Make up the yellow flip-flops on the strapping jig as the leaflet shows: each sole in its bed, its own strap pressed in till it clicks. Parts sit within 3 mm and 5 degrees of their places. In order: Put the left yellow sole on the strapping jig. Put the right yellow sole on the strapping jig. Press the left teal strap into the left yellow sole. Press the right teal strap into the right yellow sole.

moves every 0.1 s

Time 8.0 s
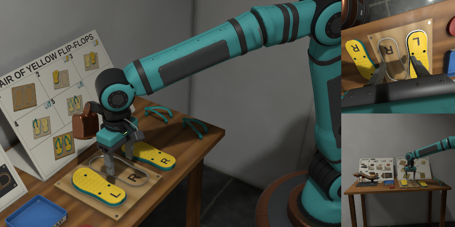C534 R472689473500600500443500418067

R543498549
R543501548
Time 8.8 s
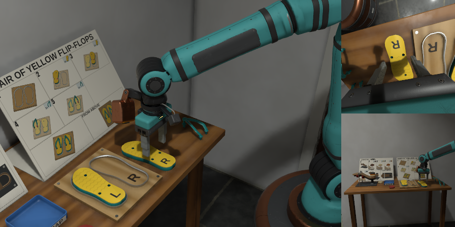C534 R492695496500600499443500418067

R502500501
hold
hold
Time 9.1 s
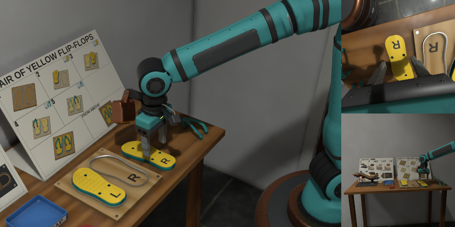C534 R493695497500600500443500418067

hold
R501508500
R500518500
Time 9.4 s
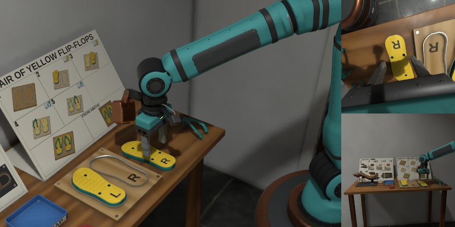C534 R493696497500600500443500418067

R500522500
R501517500
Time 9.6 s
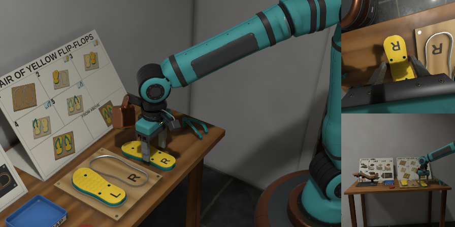C534 R492701496500600500443500418067

R502508501
R502503501
